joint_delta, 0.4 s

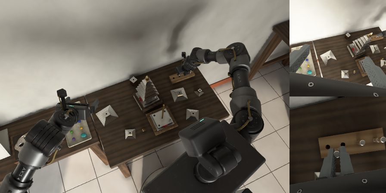R joints 82 51 -122 77 -36 -11 -50, 600 -498 874, 36 -9 -93, -22 -97 0, 10. L joints 103 47 -67 121 -72 -4 -54, 554 163 1316, 55 -52 -65, -69 -73 0, 110. Torso joints 848. Base. Camera 73 197 2095, 38 -28 -88, -62 -79 -2

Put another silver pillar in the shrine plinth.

R528543499690500439389490 B500500500
